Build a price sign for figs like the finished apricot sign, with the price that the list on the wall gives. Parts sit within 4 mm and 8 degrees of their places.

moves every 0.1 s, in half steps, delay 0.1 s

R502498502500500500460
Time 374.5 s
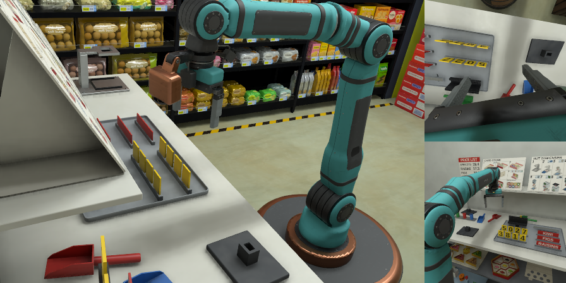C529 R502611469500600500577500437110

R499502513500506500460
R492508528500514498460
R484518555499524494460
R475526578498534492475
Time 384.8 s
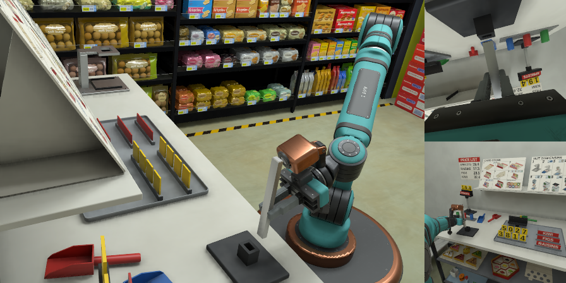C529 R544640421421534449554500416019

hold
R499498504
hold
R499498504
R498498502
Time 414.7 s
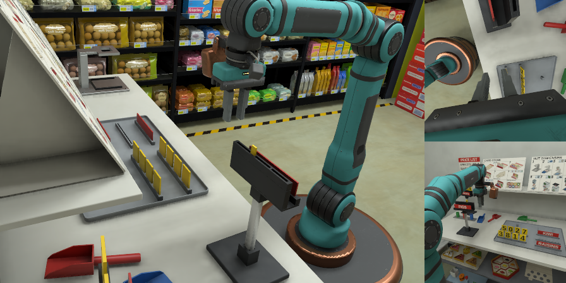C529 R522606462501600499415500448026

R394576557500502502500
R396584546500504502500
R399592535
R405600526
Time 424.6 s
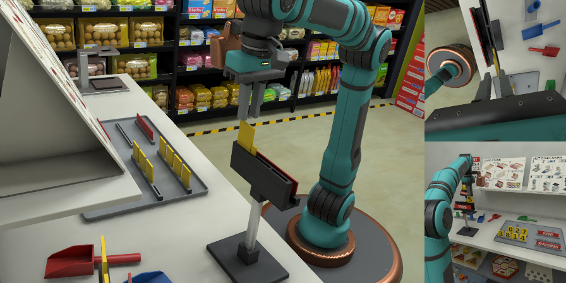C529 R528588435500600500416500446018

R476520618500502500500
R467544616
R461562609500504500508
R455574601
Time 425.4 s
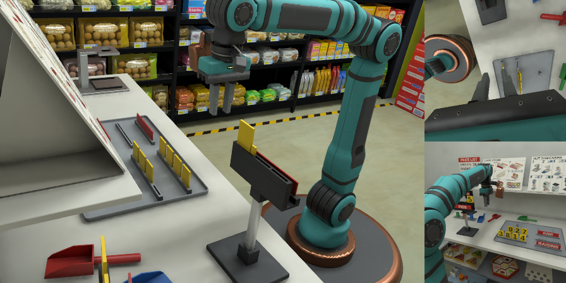C529 R515607468501600499415500448026

R443600566
R443600566
R445600566500502502500
R448600567
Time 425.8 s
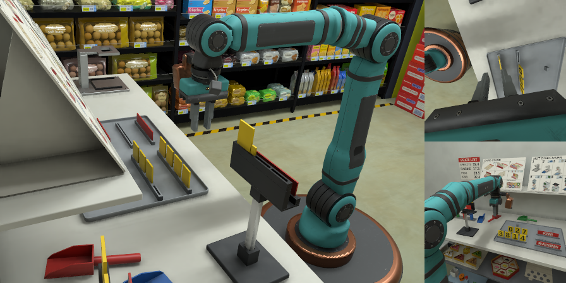C529 R503627481501600500414500449026

R450598567500504502500
R454596566
R460582560
R472564547
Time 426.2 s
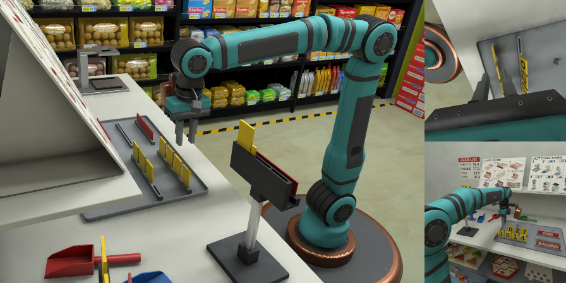C529 R495644492501600499413500451026

R484540530
hold
hold
R502498502
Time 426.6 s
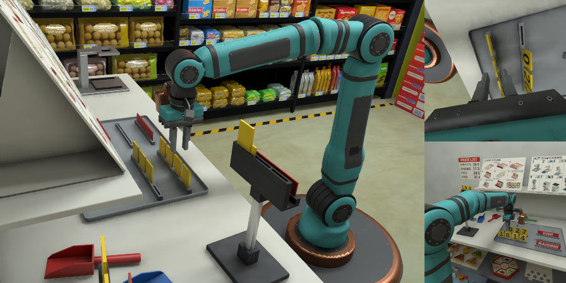C529 R492649496500600500413500451026

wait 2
R502510500500502500496
R502526500
R502542500
R502548500
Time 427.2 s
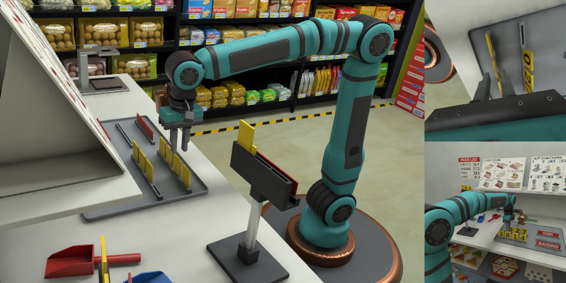C529 R492652496500600500413500452022

R504542499
R504532499
R504516499
hold
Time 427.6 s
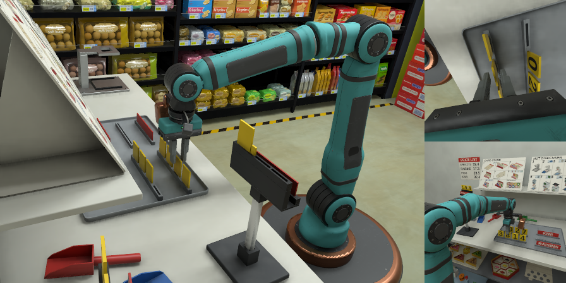C529 R492659496500600500413500452022

R502500500
R502498500500500500478
hold
hold
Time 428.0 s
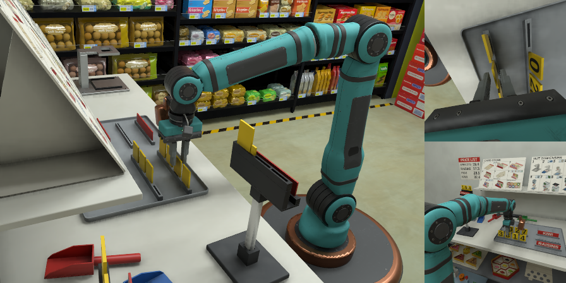C529 R492660495500600500412500452021

hold
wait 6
R504472499
R504446499
R504416499
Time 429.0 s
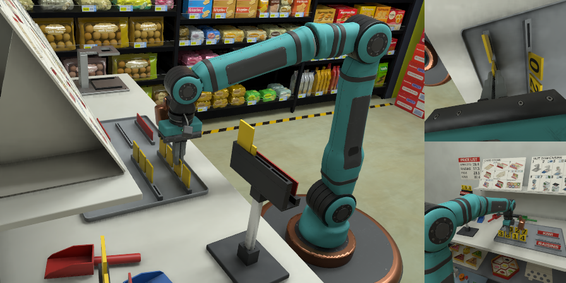C529 R492658495500600500412500452003

R504398499
R509380494
R515370486500498500500
R528370469
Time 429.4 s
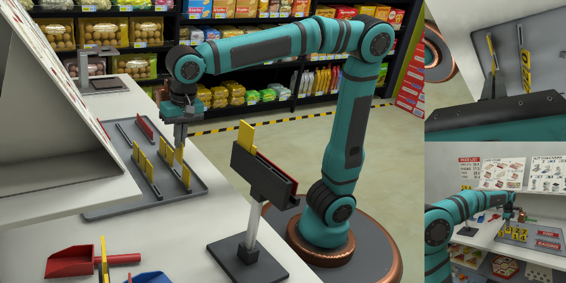C529 R493641495500600500412500452003

R540378452500496500500
R557392434
R568406421
R576416413498498500500
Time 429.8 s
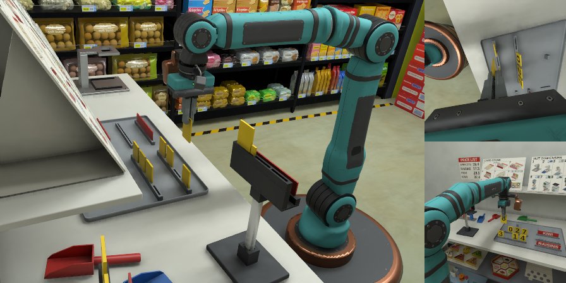C529 R500620486500600500413500450003

R577422408498496500500
R579426406
R579428404
R579428404500498498500
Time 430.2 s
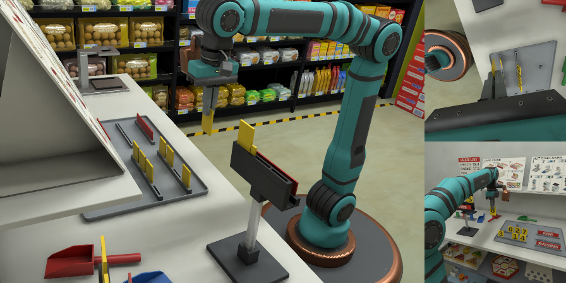C529 R513607470499600500414499449003

R579428404
R576430403500496498500
R575434399
R572438395
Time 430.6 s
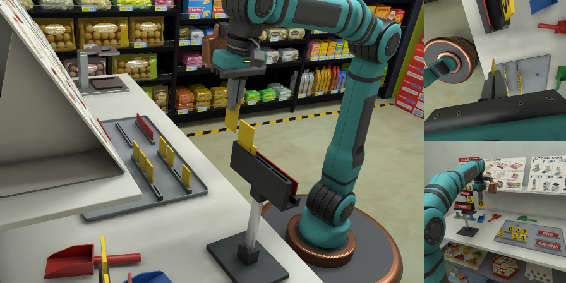C529 R524596456499600500415500448003

R569442390498498498500
R562450385
R555460381498496498500
R532486382
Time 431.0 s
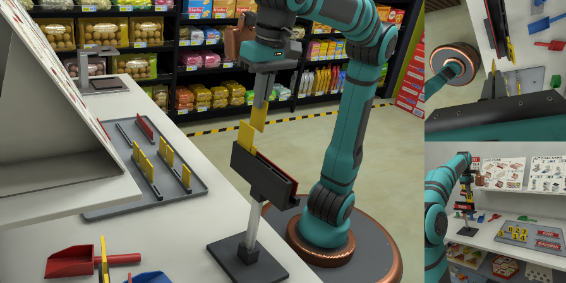C529 R537585435500600500415500447003

R511512389
R489532418
R480536449
R483526479
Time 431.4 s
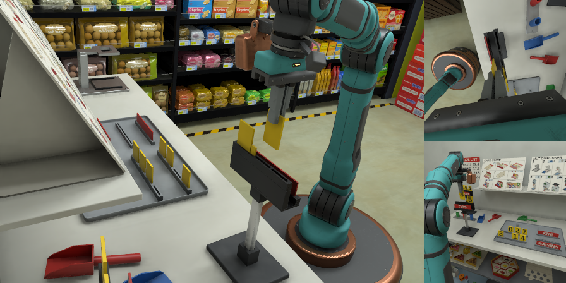C529 R539587417500600500416500445003

hold
hold
hold
hold
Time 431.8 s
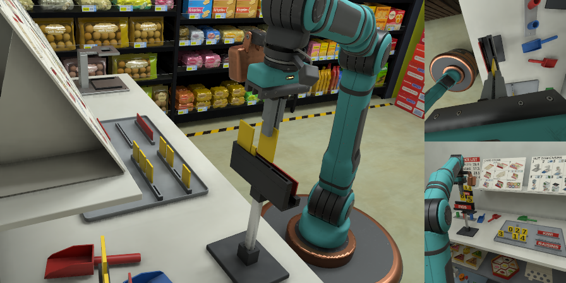C529 R537590415500600499416500446003

hold
hold
R501498504
hold
hold
R500498502
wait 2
R500500502
R498502502
R498506502
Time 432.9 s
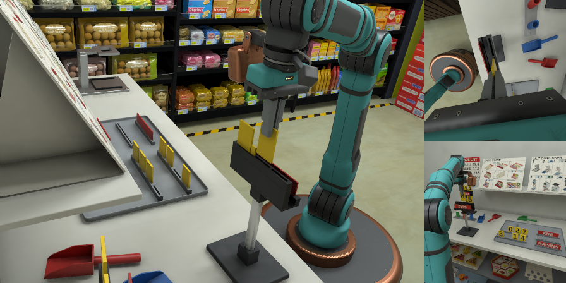C529 R537590415500600499416500446003

R498508502
R498510502502500500500
R500510502
R500510502
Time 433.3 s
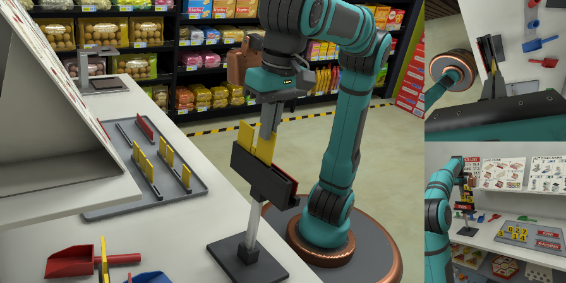C529 R537592415500600500416500446003

R502510502
R500510502
R502510502
R500510502
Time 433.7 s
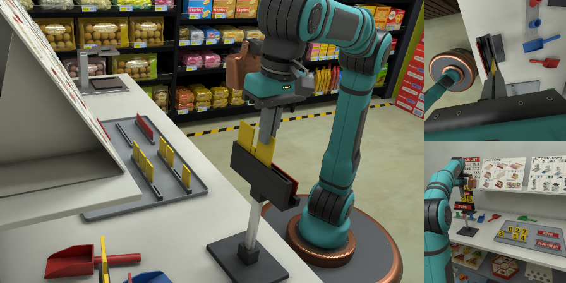C529 R537595415501600500416501446003

R503510503
R501508504
hold
hold
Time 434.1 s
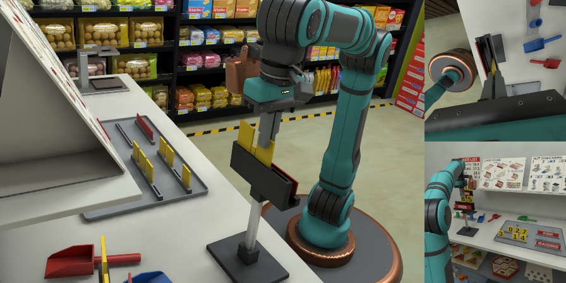C529 R537596415500600500416500446003

hold
R502498502500500500515
hold
hold
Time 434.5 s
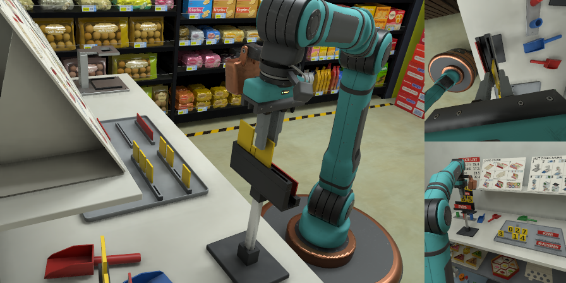C529 R537596415501600500416501446018

hold
R500496502
R500478502
R499454506
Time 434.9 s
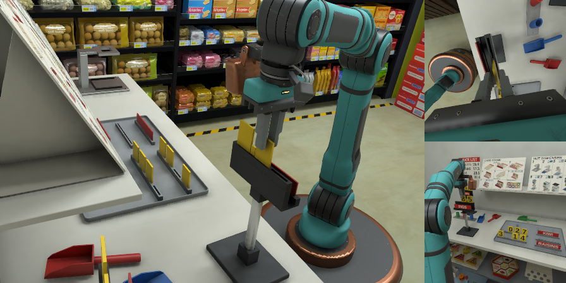C529 R537596415501600500416501446018

R486438530
R469436562500502500500
R452454593
R441478610
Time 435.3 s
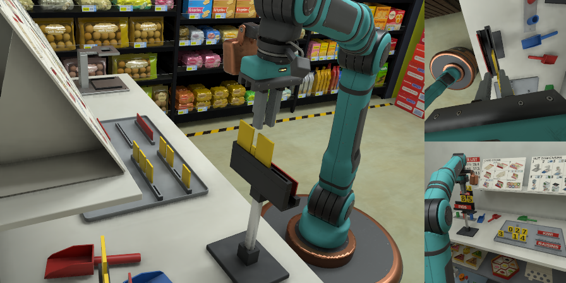C529 R532586423501600500416501446018

R434502616500502500500
R430520615500502502508
R427534611500502502500
R428544607500502502500
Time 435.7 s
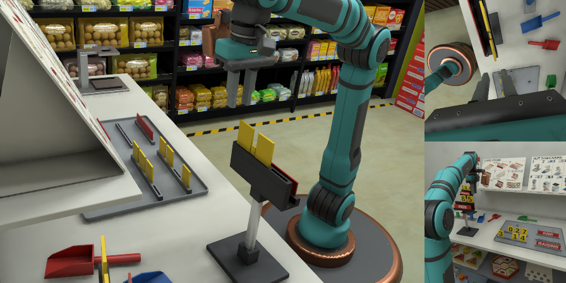C529 R520588443501600500415500447026

R427556601
R428562597500502502500
R427570593
R428576590500502502500
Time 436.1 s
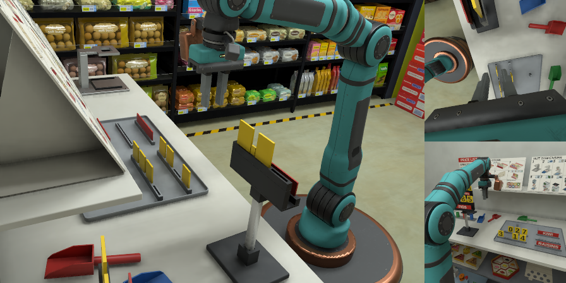C529 R508599460500600499415500448026

R430578588
R429578586502504502500
R429578584
R429580582
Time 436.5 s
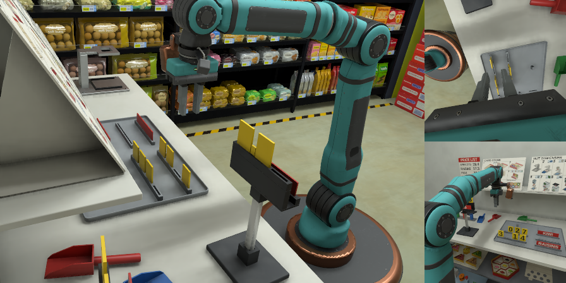C529 R496611473500600500414500449026

R430584580500502502500
R430586578
R428590572
R429592566500502500500
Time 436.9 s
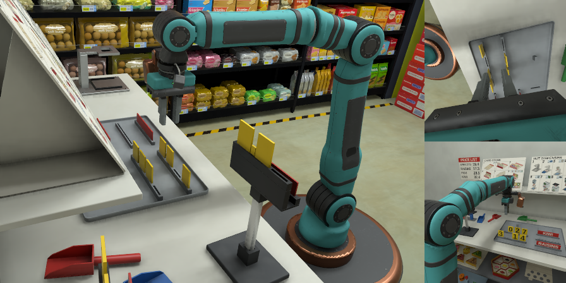C529 R482628488500600499414500450026

R431594555
R433596546500502502500
R446580531
R459562520
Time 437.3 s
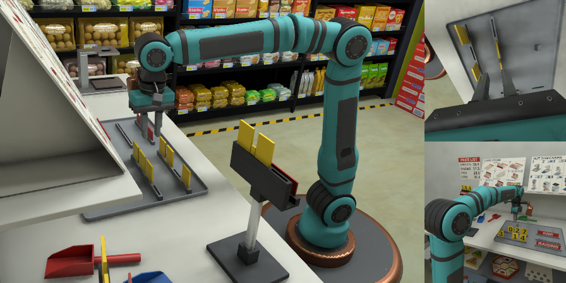C529 R471643496500600499413500451026

R479534509
R491516504
hold
hold
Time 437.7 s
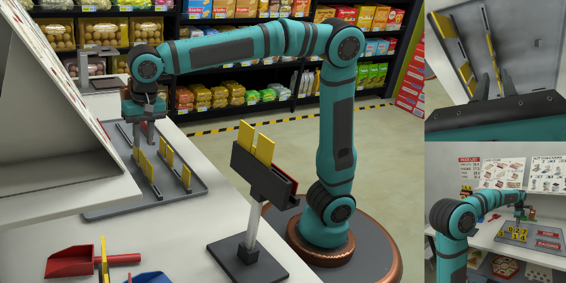C529 R467649498500600500413500451026

hold
hold
R504496499
hold
R504494499
R504496499
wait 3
